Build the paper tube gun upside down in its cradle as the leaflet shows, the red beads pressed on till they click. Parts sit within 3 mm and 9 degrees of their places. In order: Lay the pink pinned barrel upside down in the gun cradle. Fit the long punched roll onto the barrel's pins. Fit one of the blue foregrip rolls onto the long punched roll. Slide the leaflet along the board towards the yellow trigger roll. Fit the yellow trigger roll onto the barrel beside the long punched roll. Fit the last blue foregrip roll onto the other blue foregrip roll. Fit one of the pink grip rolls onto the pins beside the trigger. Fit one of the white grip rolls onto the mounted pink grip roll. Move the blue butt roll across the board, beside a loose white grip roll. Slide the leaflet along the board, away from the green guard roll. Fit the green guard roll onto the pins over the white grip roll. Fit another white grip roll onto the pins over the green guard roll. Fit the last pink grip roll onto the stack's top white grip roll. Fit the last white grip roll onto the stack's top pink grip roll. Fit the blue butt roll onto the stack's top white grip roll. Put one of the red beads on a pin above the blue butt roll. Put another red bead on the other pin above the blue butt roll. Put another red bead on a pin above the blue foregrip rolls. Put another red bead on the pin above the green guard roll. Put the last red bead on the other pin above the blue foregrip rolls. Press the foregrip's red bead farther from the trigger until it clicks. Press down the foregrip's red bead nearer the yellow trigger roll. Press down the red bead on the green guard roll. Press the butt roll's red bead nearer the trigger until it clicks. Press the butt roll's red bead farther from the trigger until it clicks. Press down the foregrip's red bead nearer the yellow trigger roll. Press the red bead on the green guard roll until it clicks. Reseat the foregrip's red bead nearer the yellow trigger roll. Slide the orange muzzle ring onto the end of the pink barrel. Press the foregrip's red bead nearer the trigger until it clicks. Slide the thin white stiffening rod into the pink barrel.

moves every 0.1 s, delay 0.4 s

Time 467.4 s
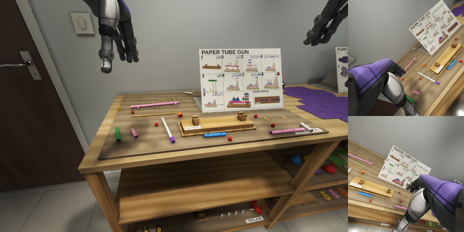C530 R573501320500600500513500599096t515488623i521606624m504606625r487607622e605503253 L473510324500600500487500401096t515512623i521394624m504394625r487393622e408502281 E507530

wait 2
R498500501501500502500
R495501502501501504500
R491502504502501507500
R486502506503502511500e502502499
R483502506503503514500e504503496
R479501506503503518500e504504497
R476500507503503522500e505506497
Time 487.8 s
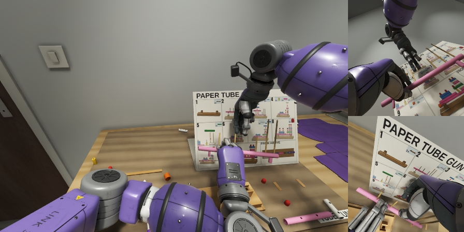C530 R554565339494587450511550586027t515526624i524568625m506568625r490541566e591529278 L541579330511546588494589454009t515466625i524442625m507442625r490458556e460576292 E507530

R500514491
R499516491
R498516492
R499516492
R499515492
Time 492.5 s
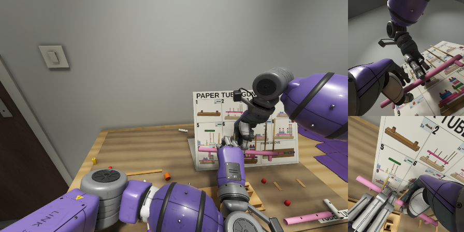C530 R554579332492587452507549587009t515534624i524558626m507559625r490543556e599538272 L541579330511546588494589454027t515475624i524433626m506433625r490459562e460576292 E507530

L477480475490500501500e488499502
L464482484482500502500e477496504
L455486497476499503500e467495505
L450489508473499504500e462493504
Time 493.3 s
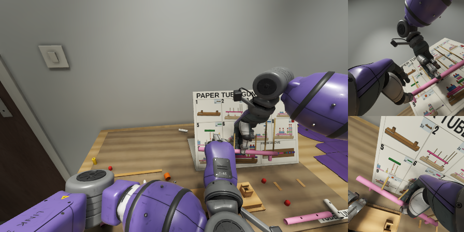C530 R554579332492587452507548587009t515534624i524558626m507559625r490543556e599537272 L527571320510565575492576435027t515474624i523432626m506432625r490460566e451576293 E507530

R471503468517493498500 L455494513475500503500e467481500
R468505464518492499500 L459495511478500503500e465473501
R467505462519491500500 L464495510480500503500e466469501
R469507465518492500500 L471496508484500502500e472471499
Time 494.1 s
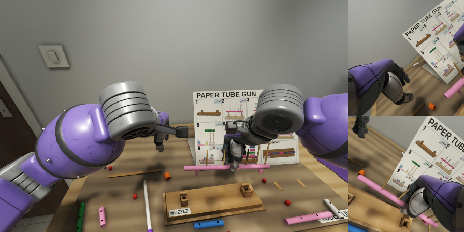C530 R538582314500599484494516599009t516534624i524558626m506558625r490543556e607540263 L487567328501599510487510401027t515474624i523432626m506432625r490460566e418560293 E507530

R500508499501499500500
L500500500
hold
hold
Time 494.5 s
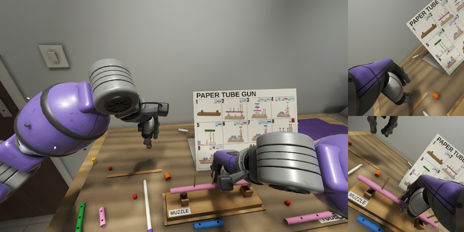C530 R531588307500600499487501599009t516534624i524558626m506558625r490543556e608544262 L482567329500600500487500401027t515474624i523432626m506432625r490460566e414556292 E507530

R500500501501500501500
R501501502502500501500
R502502502502501501500
R501503501
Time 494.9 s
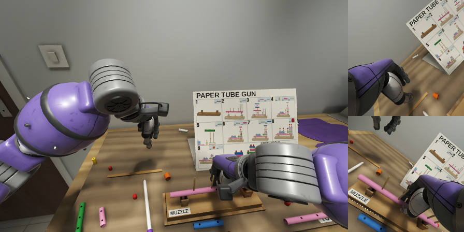C530 R531590307500600500486500599009t516534624i524558626m506558625r490543556e608546262 L482567329500600500487500401027t515474624i523432626m506432625r490460566e414556292 E507530

R500505500
R500505500
R500505501
R500504500
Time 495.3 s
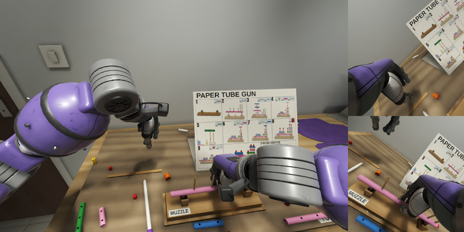C530 R531590308499600502487498599009t516534624i524558626m506558625r490543556e608546261 L482567329500600500487500401027t515474624i523432626m506432625r490460566e414556292 E507530

R500503500
R500503500
R499504500
R499505500
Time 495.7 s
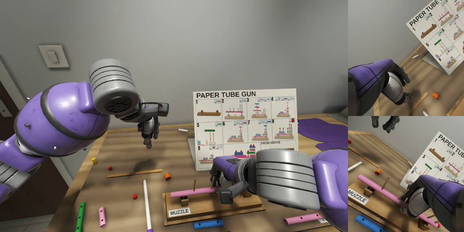C530 R531592308498600502487498599009t516534624i524558626m506558625r490543556e608547260 L482567329500600500487500401027t515474624i523432626m506432625r490460566e414556292 E507530

R500506500
R500507500
R500505500
hold
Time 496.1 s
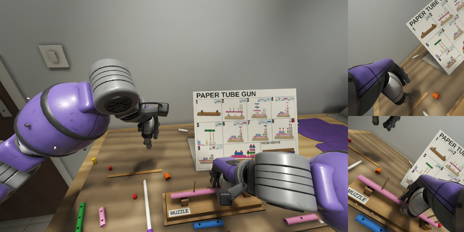C530 R531594308498600502487498599009t515534624i524558626m506558625r490543556e608548260 L482567329500600500487500401027t515474624i523432626m506432625r490460566e414556292 E507530

hold
hold
Rt501507498i499496499m500497499
Rt500499500i500499500m500499500
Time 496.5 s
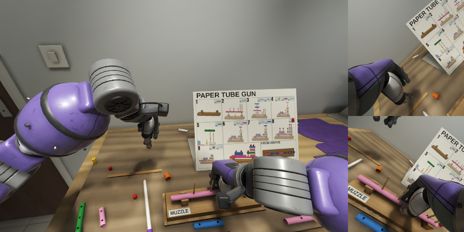C530 R531596308498600502487498599009t515534624i524558626m506558625r490543556e608549260 L482567329500600500487500401027t515474624i523432626m506432625r490460566e414556292 E507530

Ri500501500m500501500
Rt500499500i500502500m500502500
Rt500499500i500503500m500503500
Rt500498500i500503500m500503500
Rt500493500i500508500m500507500r500498504
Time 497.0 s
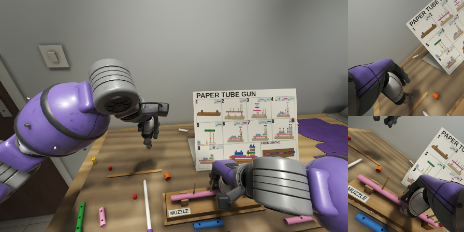C530 R531596308498600502487498599011t515533625i524559626m506559626r490543556e608549260 L482567329500600500487500401027t515474624i523432626m506432625r490460566e414556292 E507530

Rt500494500r500499505
Ri500504500r500499505
Rt500499500r500499505
Rr500499504
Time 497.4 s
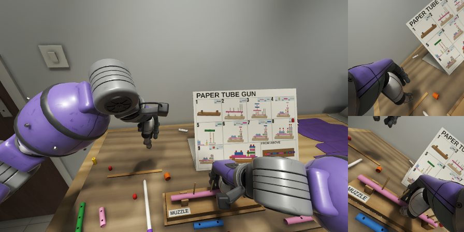C530 R531596308498600502487498599016t515531625i524562626m506562626r490543556e608549260 L482567329500600500487500401027t515474624i523432626m506432625r490460566e414556292 E507530

Rr500499503
R500493500r500499502
R500479500501499500500
R503465499501495500500e508477496
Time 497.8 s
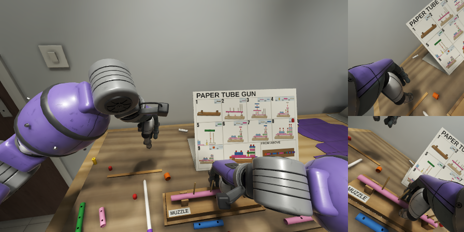C530 R531596308498600502487498599027t515525625i524568626m506568626r490541562e608549260 L482567329500600500487500401027t515474624i523432626m506432625r490460566e414556292 E507530

R509456498500487500500e514472486
R515457497499479500500e518474475
R518464496499474500500 L500500500
R520472495500471500500
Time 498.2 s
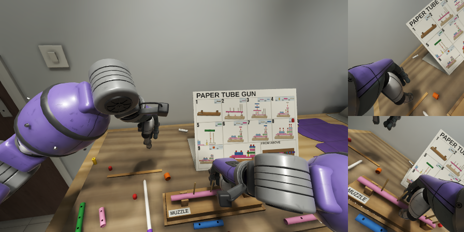C530 R531592308498600502487497599028t515525625i524568626m506568626r490540566e608548260 L482567329500600500487500401027t515474624i523432626m506432625r490460566e414556292 E507530

R520478495500470500500
R521480496500469500500
R520482496500469500500
R520483496500469500500
